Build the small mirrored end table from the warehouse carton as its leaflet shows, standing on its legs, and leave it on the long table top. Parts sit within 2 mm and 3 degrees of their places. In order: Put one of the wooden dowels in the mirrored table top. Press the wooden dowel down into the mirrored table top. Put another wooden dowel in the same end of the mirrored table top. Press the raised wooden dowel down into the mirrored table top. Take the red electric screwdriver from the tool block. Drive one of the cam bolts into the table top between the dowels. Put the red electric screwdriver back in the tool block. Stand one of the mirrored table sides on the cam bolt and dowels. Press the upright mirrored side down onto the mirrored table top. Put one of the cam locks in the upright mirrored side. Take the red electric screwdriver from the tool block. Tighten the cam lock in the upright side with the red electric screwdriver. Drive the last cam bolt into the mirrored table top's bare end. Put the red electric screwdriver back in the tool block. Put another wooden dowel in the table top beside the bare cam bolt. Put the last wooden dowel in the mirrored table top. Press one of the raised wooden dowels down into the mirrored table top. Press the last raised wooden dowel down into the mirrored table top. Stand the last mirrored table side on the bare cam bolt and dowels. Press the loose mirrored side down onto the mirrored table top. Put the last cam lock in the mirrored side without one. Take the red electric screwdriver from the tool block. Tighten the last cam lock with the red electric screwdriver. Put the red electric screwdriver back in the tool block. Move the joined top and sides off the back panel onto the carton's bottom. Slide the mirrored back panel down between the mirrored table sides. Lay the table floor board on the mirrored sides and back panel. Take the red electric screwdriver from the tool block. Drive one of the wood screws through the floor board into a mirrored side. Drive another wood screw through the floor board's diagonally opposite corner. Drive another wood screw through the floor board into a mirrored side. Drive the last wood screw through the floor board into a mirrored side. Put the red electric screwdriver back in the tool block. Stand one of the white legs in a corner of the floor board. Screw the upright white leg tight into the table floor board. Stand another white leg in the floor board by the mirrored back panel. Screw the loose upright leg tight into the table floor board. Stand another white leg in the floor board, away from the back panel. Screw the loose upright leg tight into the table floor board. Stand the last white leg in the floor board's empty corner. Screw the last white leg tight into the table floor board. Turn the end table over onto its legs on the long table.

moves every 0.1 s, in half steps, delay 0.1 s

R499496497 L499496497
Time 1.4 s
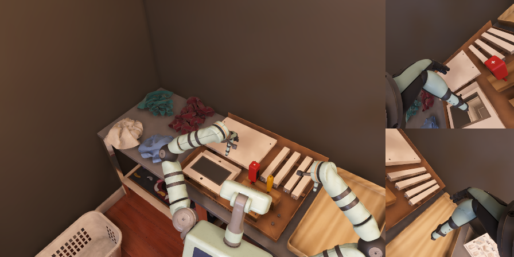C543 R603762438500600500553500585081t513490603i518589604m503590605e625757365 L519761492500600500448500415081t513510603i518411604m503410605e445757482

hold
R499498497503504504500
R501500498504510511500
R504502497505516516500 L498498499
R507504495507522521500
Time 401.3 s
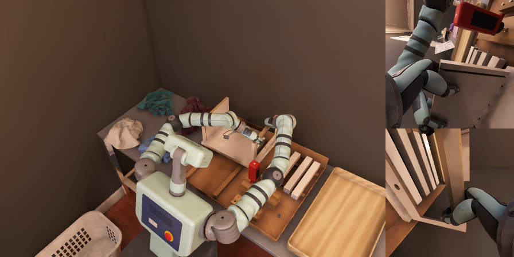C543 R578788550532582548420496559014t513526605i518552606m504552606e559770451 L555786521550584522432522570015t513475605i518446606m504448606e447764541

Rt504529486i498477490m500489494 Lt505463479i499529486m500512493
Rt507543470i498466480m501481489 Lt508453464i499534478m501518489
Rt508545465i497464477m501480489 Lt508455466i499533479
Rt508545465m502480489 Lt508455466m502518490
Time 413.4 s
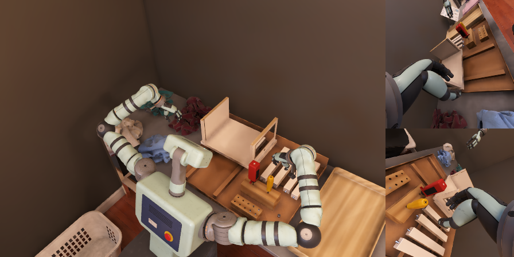C543 R572771468516597519429497571035t512516605i517563606m503563605e576759379 L446760545502600502401502511034t513484604i517438605m503437605e363751523

L474480503498498504500e502510510
L479484501e502510510
L490490497499498502500e504506506
hold
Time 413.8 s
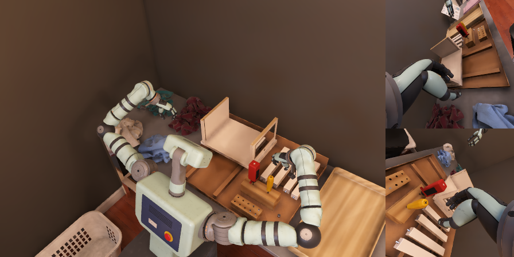C543 R572771468516597519429497571035t512516605i517563606m503563605e576759379 L441757545500600500400500509034t513484604i517438605m503437605e364754524

L499498497500500500500
hold
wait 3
R500496500
R500494500
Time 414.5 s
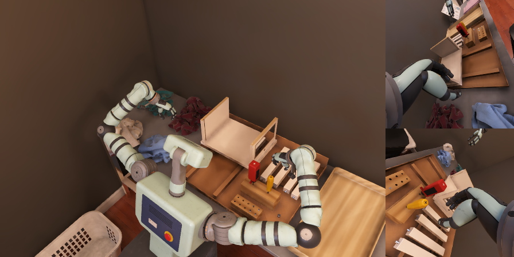C543 R572771468516597519429497571035t512516605i517563606m503563605e576759379 L441757545500600500400500508034t513484604i517438605m503437605e364754524

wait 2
R499496497
hold
B500499500
B500491500
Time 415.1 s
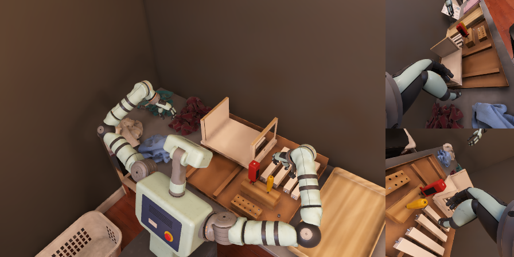C543 R572770468516597519429497571035t512516605i517563606m503563605e576759380 L441757545500600500400500508034t513484604i517438605m503437605e364754524

B501476500
B502462499
B502453499
B502451499
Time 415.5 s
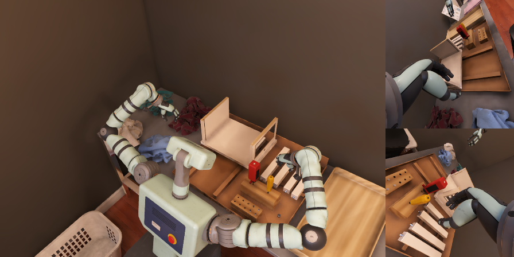C543 R578770463516597519429498571035t512516605i517563606m503563605e583759373 L447757540501600500400501509034t513484604i517438605m503437605e372753518

B502457499
B502469499
L487502509 B501484500
hold
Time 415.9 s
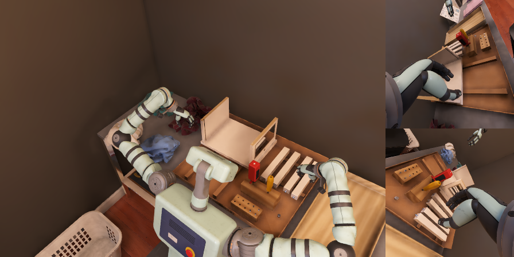C543 R596771449515597520430497571035t512516605i517563606m503563605e598759362 L465756527500600501400500509034t513484604i517438605m503437605e386754507

hold
hold
hold
hold
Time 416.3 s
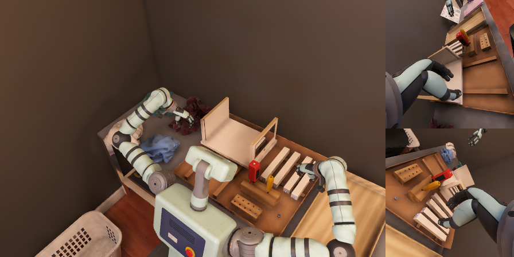C543 R595770450516597519429498571035t512516605i517563606m503563605e599759362 L464757528500600500400500509034t513484604i517438605m503437605e387754506

hold
hold
R496496500 L496498500
hold
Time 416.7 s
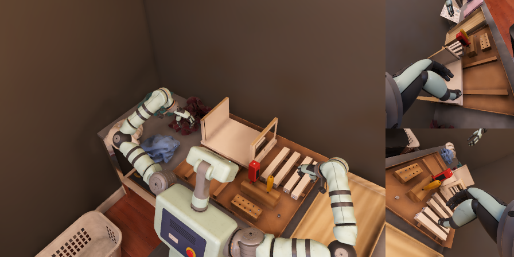C543 R595770449516597519430497571035t512516605i517563606m503563605e599759362 L464757527500600500400500509034t513484604i517438605m503437605e387754506

hold
Rt500499500i500502500m500498500
Rt500492501i499509501m500488493
Rt500483501i497519501m501479480
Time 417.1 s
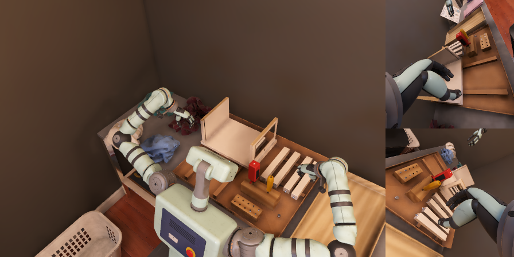C543 R595770450516597519430497571036t512514605i517566606m503559603e599759362 L464757528500600500400500509034t513484604i517438605m503437605e387754506

Rt500477499i496522498m502477467
Rt500481498i496516497m501487468
Ri498508497m501495478
Rm501499491
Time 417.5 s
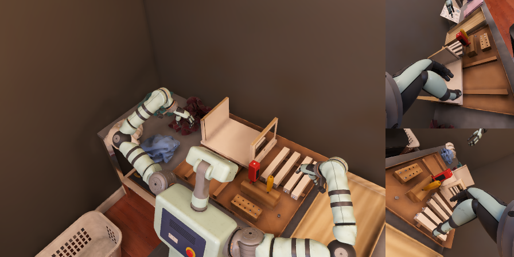C543 R595770450516597519430497571057t512492604i513586605m505538569e599759362 L464757528500600500400500509034t513484604i517438605m503437605e387754506

Rm500499496
hold
hold
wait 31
R493512496t500509501i499495500
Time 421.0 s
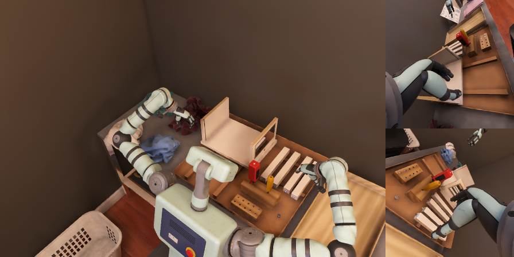C543 R595770450516597519430497571059t512490603i513586605m505537563e599759362 L464757528500600500400500509034t513484604i517438605m503437605e387754506

R485530495t500515501i499489500
R475556492500498500500t500515501i500489500
R467576490500496500500t500512500
R461588489500486500500t500513500i500493499
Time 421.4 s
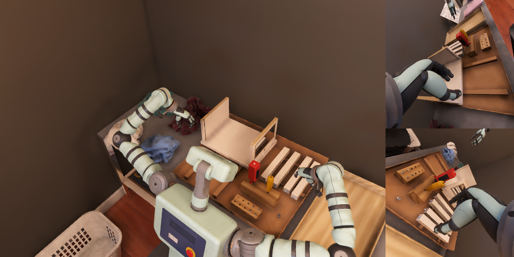C543 R592777449516597519429498571041t512502604i512575606m505537563e598760358 L464757528500600500400500509034t513484604i517438605m503437605e387754506

R459594489500474500500t500513500i500489500
R459596489502464501500t500512500i500488500
R459596489502454501500t500502500i500494500
R459596489500450500500t501512497i501486497m500500498e514546521
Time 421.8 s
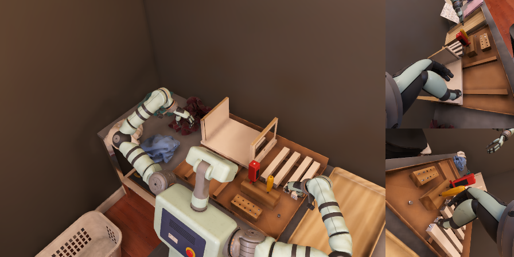C543 R583798447512597522418498557021t512517605i513564606m505537563e598765354 L464757528500600500400500509034t513484604i517438605m503437605e387754506

R461594489501452498500t500499500i500497500m500500499
R465586489501458498500t501504499i501495499
R473576491500466500500t502522493i503478492m500500499
R483562494500478500500t500500501i500501501m500500501
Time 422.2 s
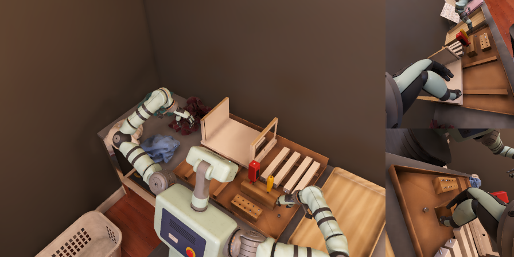C543 R574822445503596526402498521012t513522604i513556604m505536561e601778360 L464757528500600500400500509034t513484604i517438605m503437605e387754507

R490546497500490500500t500510498i501492498m501500500
R496530498t499488503i498513504m500500501
R499516497
R499506497i499509502
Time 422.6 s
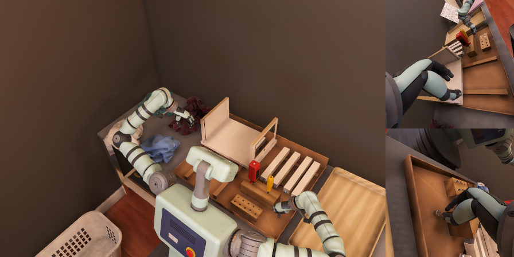C543 R572831445501597526401497514000t513530603i514548603m506536562e601783361 L464757528500600500400500509034t513484604i517438605m503437605e387754507

hold
hold
hold
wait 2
R501502498
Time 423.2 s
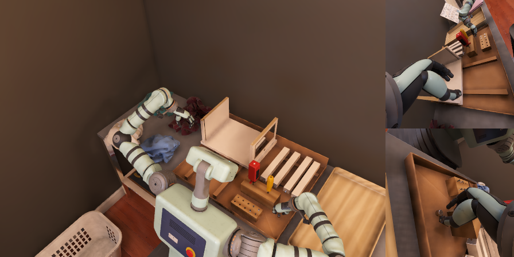C543 R572832445501597526401498514014t513521604i513557605m505536562e601783361 L464757528500600500400500509034t513484604i517438605m503437605e387754506

R501508498500498500500
R498510499
R498510499
R499508497
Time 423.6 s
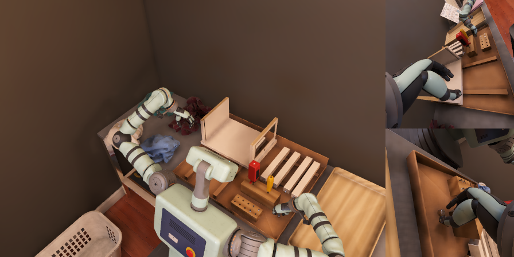C543 R572835445501597526401498513014t513521604i513557605m505536562e601784361 L464757528500600500400500509034t513484604i517438605m503437605e387754507

R499506497
hold
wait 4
Rt500505500i500495500
hold
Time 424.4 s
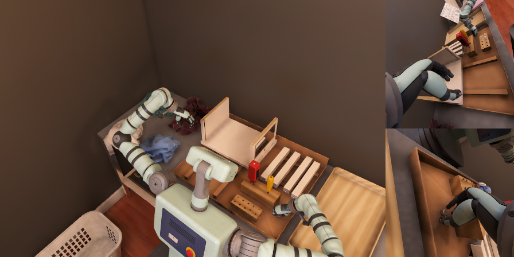C543 R572836445501597526401498513014t513521604i513557605m505536562e601785361 L464757528500600500400500509034t513484604i517438605m503437605e387754507

Rt500505500i500495500
Rt500504500i501494500
Rt500504500i501495500
Rt500504500i501494500
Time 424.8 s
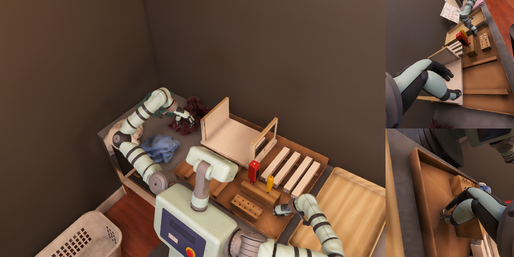C543 R572836445501597526401498513006t513526604i513552606m505536562e601785361 L464757528500600500400500509034t513484604i517438605m503437605e387754507

Rt500503499i500496499
Rt501506498i501493497m500500498
Rm500500497
Rt501509498i501492498
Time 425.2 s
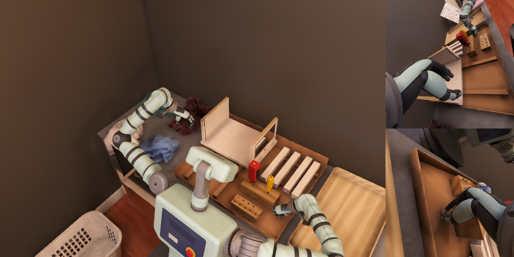C543 R572836445501597526401498513004t513526605i513549606m505537562e601785361 L464757528500600500400500509034t513484604i517438605m503437605e387754507

Rm500500497
hold
hold
R501492498m500500497
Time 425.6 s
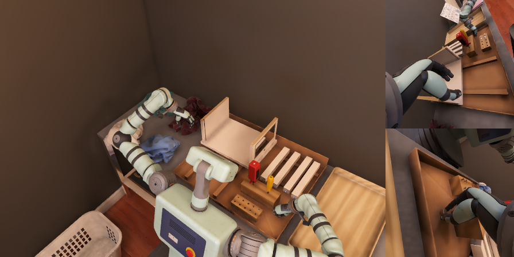C543 R572836445501597526401498513003t513527605i513549606m505537558e601785361 L464757528500600500400500509034t513484604i517438605m503437605e387754507

R501484498
R499474497
R499464497
R502454496
